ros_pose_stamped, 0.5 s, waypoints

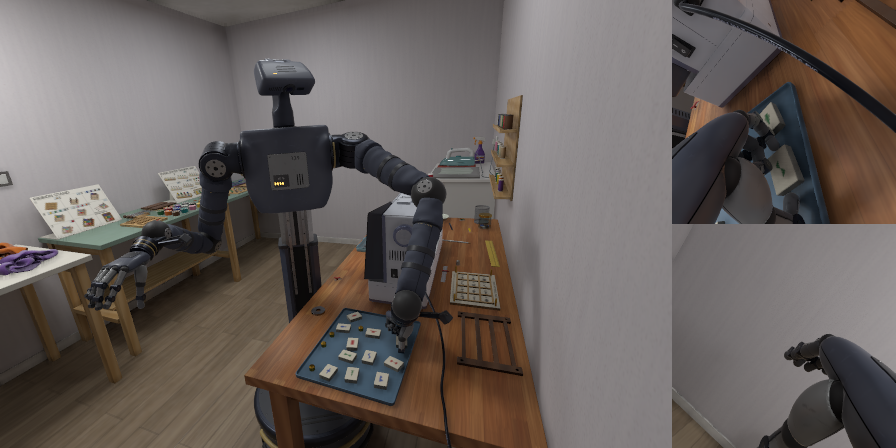R 449 -410 267, 52 -11 -85, 83 -17 53, 96, tips 15 -12 123, 21 106 124, 4 106 125, -13 107 122, -28 104 102. L 403 279 6, -5 -15 -99, 95 -32 0, 32, tips 16 -14 108, 16 -79 109, 6 -44 74, -10 -40 66, -21 -39 60. Base. Camera 1184 30 644, -95 10 -30, 13 99 -7
right_pose: {position: {x: 0.4489, y: -0.4097, z: 0.2672}, orientation: {x: 0.747, y: 0.606, z: 0.171, w: 0.215}}
right_gripper: {position: 0.0960}
right_thumb: {thumb_x: 0.0150, thumb_y: -0.0121, thumb_z: 0.1230}
right_index: {index_x: 0.0211, index_y: 0.1057, index_z: 0.1242}
right_middle: {middle_x: 0.0040, middle_y: 0.1064, middle_z: 0.1253}
right_ring: {ring_x: -0.0125, ring_y: 0.1068, ring_z: 0.1216}
right_little: {little_x: -0.0282, little_y: 0.1044, little_z: 0.1022}
left_pose: {position: {x: 0.4029, y: 0.2790, z: 0.0060}, orientation: {x: 0.810, y: 0.581, z: -0.064, w: 0.047}}
left_gripper: {position: 0.0323}
left_thumb: {thumb_x: 0.0157, thumb_y: -0.0142, thumb_z: 0.1081}
left_index: {index_x: 0.0155, index_y: -0.0793, index_z: 0.1088}
left_middle: {middle_x: 0.0062, middle_y: -0.0437, middle_z: 0.0741}
left_ring: {ring_x: -0.0097, ring_y: -0.0402, ring_z: 0.0662}
left_little: {little_x: -0.0212, little_y: -0.0387, little_z: 0.0598}
base: {forward: 0.0000, left: 0.0000, turn_left: 0.000}

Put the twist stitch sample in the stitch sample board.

right_pose: {position: {x: 0.4488, y: -0.4096, z: 0.2673}, orientation: {x: 0.747, y: 0.606, z: 0.172, w: 0.215}}
right_thumb: {thumb_x: 0.0149, thumb_y: -0.0120, thumb_z: 0.1231}
right_index: {index_x: 0.0211, index_y: 0.1056, index_z: 0.1243}
right_middle: {middle_x: 0.0039, middle_y: 0.1063, middle_z: 0.1253}
right_ring: {ring_x: -0.0126, ring_y: 0.1067, ring_z: 0.1216}
right_little: {little_x: -0.0282, little_y: 0.1043, little_z: 0.1022}
left_pose: {position: {x: 0.4035, y: 0.2790, z: 0.0011}, orientation: {x: 0.810, y: 0.581, z: -0.063, w: 0.047}}
left_gripper: {position: 0.0320}
left_thumb: {thumb_x: 0.0157, thumb_y: -0.0141, thumb_z: 0.1081}
left_index: {index_x: 0.0154, index_y: -0.0793, index_z: 0.1087}
left_middle: {middle_x: 0.0062, middle_y: -0.0437, middle_z: 0.0735}
left_ring: {ring_x: -0.0105, ring_y: -0.0398, ring_z: 0.0663}
left_little: {little_x: -0.0206, little_y: -0.0395, little_z: 0.0592}
